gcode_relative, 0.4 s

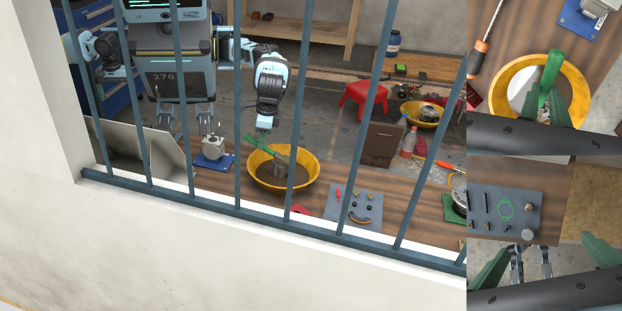R 393 -181 166, 0 0 -100, 0 -100 0, 110. L 682 353 146, -1 -9 -100, -99 17 0, 16. Base. Camera 1686 266 846, -80 0 -60, 0 100 -1

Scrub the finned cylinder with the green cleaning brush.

T2 G91 G1 X-19.3 Y3.2 Z0.4 A0.0 B0.0 C0.0 S0.0
